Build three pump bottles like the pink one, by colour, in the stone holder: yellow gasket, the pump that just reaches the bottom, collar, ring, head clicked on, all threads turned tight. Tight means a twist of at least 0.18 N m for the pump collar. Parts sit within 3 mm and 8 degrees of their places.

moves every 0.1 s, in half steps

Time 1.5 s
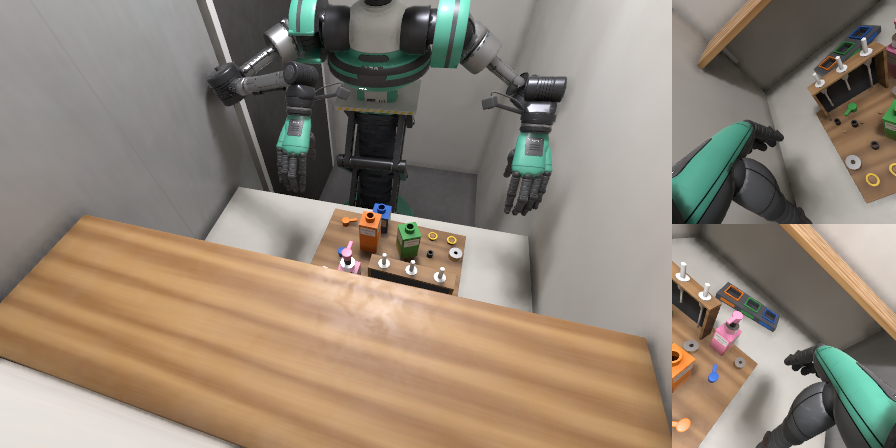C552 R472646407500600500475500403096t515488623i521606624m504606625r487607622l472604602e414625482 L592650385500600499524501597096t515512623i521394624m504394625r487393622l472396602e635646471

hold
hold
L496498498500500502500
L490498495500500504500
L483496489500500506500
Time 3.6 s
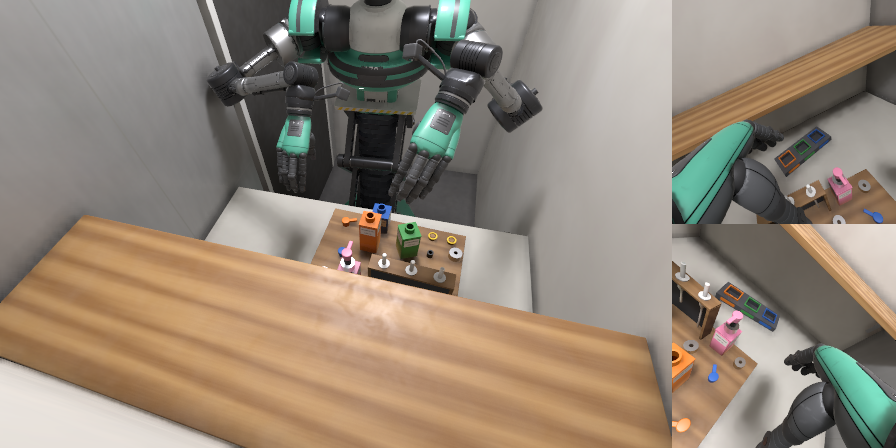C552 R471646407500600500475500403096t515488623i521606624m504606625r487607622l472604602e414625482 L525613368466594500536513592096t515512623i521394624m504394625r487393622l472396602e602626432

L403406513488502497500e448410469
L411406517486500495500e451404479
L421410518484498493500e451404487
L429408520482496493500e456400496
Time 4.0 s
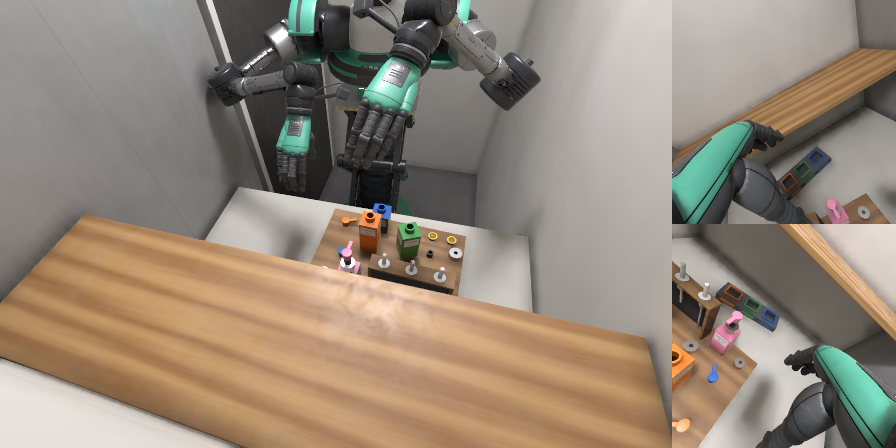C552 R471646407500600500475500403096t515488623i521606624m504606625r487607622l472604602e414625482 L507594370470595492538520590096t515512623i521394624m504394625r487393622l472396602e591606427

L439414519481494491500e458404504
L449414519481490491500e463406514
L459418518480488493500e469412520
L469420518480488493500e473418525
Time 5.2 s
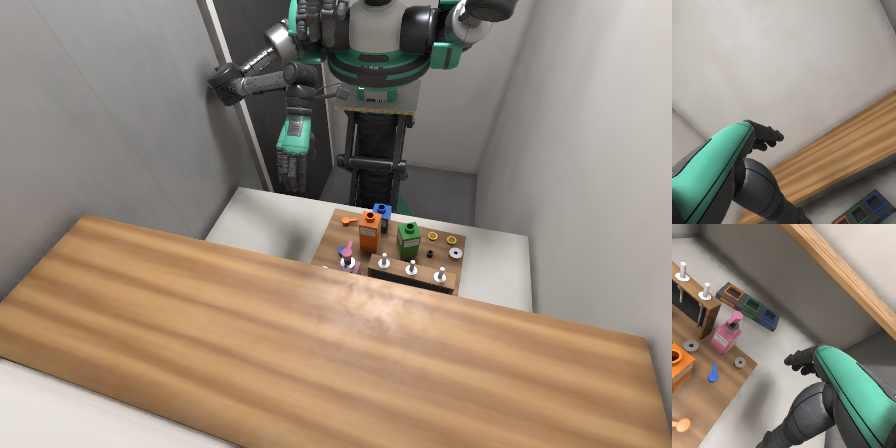C552 R471646407500600500475500403096t515488623i521606624m504606625r487607622l472604602e414625482 L492552378488587453521549585096t515512623i521394624m504394625r487393622l472396602e576565440

L500484504496498500500e498490508
hold
hold
hold
R502498500
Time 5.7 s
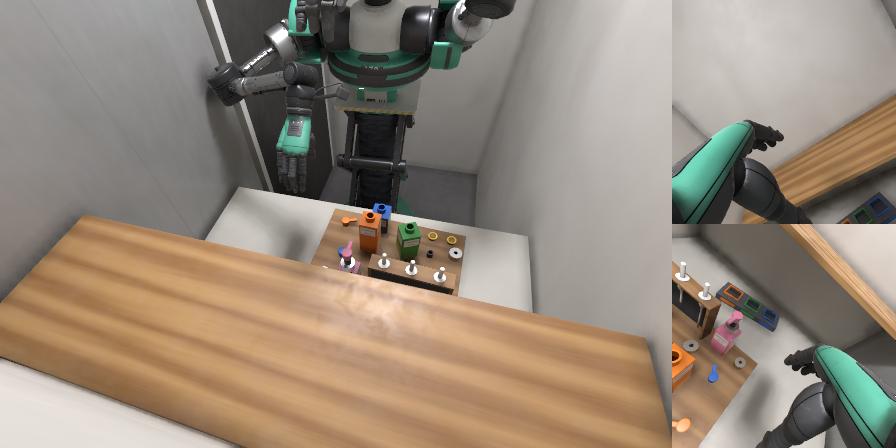C552 R471646407500600500475500403096t515488623i521606624m504606625r487607622l472604602e414625482 L492550378488587452521550584096t515512623i521394624m504394625r487393622l472396602e575563441

R514500499500498494500
R534502498501496486500e504500494
R558502499505492476500e505496490
R582500500508490464500e511494483
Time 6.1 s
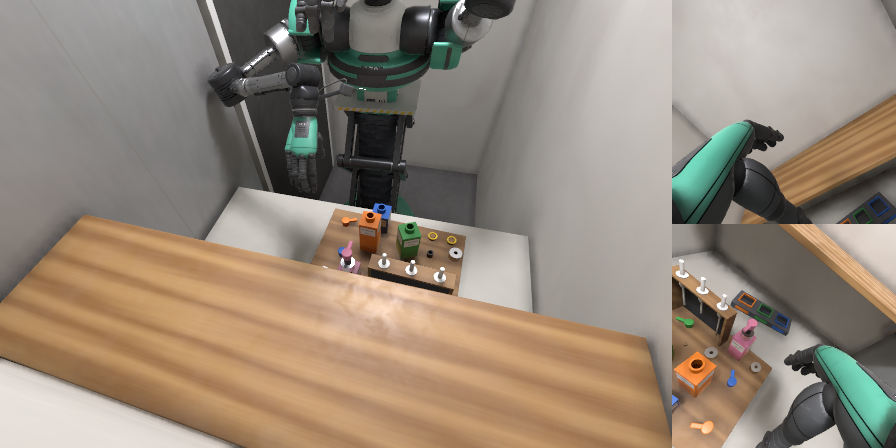C552 R480646407512599502479505402096t515488623i521606624m504606625r487607622l472604602e415625481 L492550378488587452521550584096t515512623i521394624m504394625r487393622l472396602e575563441

R606496502509490451500e517496479
R625486509515490441500e521496477
R643472516520490433500e523492473
R653456524528494424500e528492468
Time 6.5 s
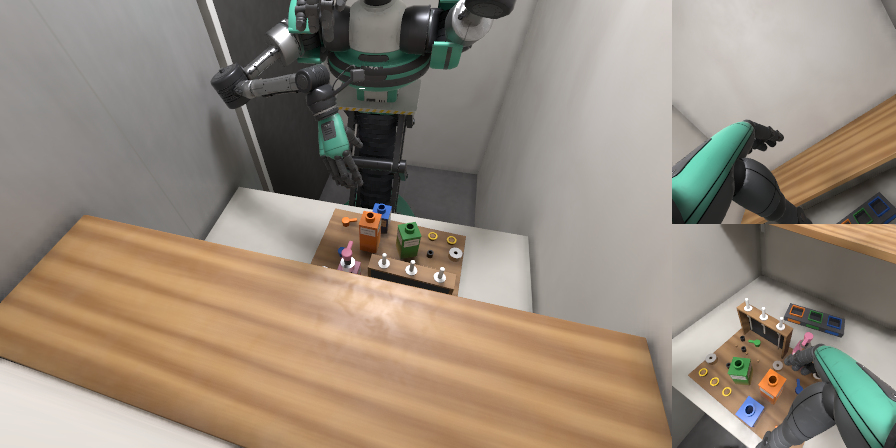C552 R509642409551584516492523403096t515488623i521606624m504606625r487607622l472604602e419623475 L492550378488587452521550584096t515512623i521394624m504394625r487393622l472396602e575563441

R660438529536498416500e532490466
R658414532545502409500e532490468
R648394528555506407500e536484466
R631380519565510406500e540482466
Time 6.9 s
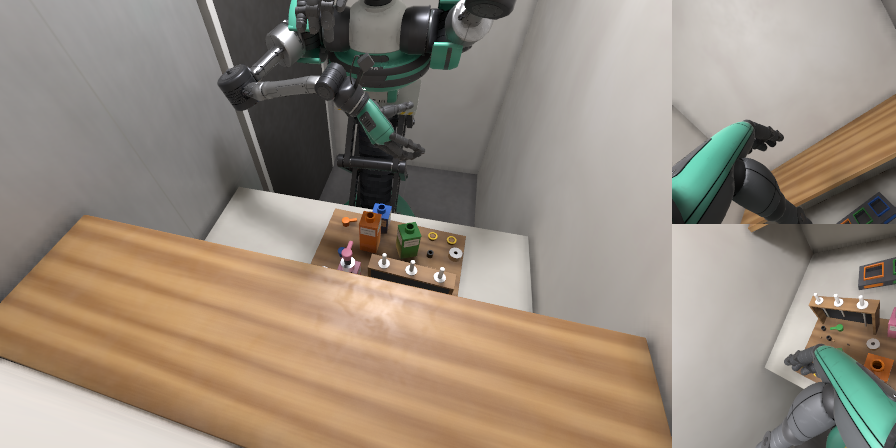C552 R542622416589530534514553416096t515488623i521606624m504606625r487607622l472604602e427621468 L492550378488587452521550584096t515512623i521394624m504394625r487393622l472396602e575563441

R614368502573514408500e540482468
R593368483579518412500e544480468
R572376464586522417500e546480469
R553392443590524423500e545480474
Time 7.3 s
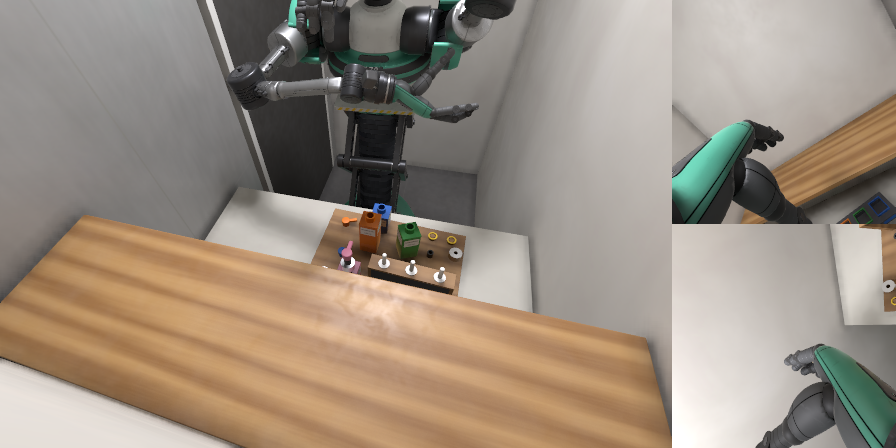C552 R559596413591465522541572445096t515488623i521606624m504606625r487607622l472604602e436617462 L492550378488587452521550584096t515512623i521394624m504394625r487393622l472396602e575563441

R538412428592526429500e547478475
R526440417591528435500e545478478
R513464413587528441500
R505488414583528447500
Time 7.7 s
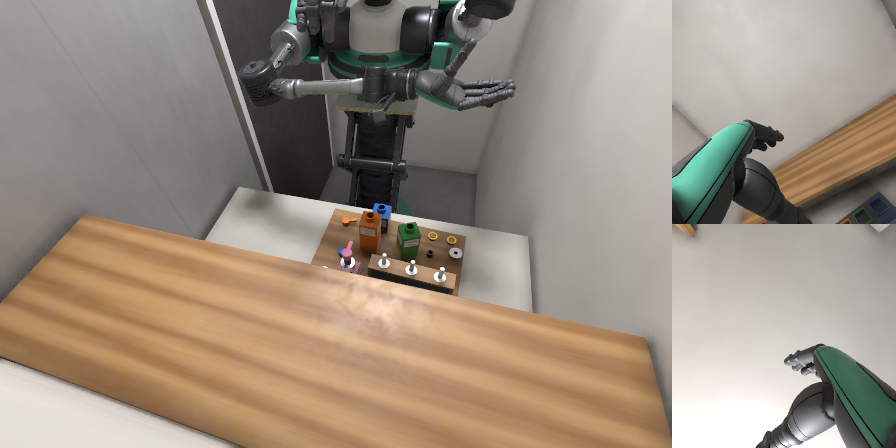C552 R564581392560428464572568484096t515488623i521606624m504606625r487607622l472604602e445613457 L492551378488587452521550584096t515512623i521394624m504394625r487393622l472396602e575564441

R502504420576528454500e535478488 L500498500
R498520432566526462500e537484488
R495528444558524469500e528486493
R494530456549522475500e522486495
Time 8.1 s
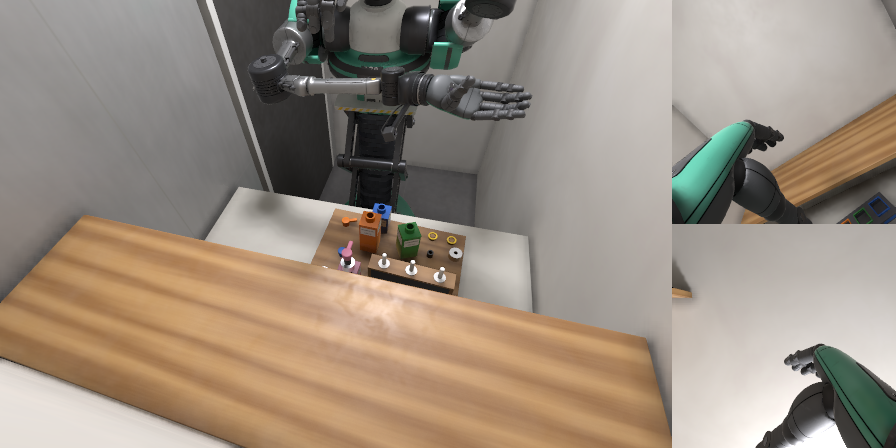C552 R562585377532441426586550497096t515488623i521606624m504606625r487607622l472604602e453609454 L492550378488587452521550584096t515512623i521394624m504394625r487393622l472396602e575563441

R496526468537518482500
R497520478525512489500
R497512488514508493500
R498504496506504498500
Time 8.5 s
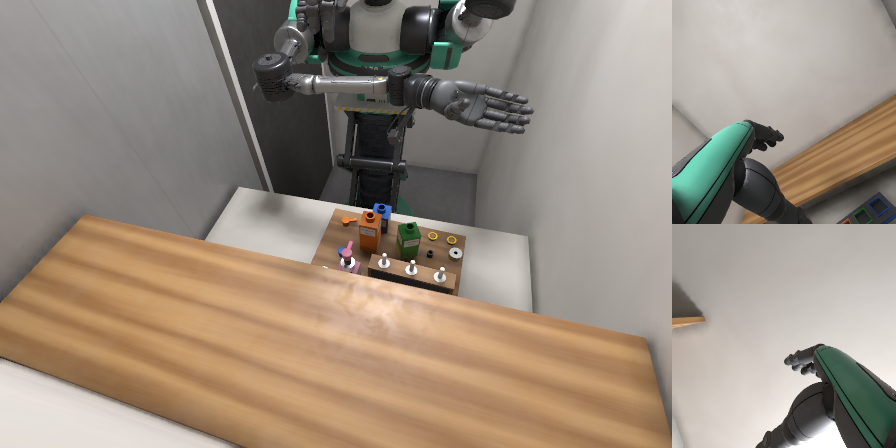C552 R561589373521452415590544497096t515488623i521606624m504606625r487607622l472604602e456608454 L492550378488587452521550584096t515512623i521394624m504394625r487393622l472396602e575563441

hold
hold
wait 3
R490500495506502494500
R465504480521510479500
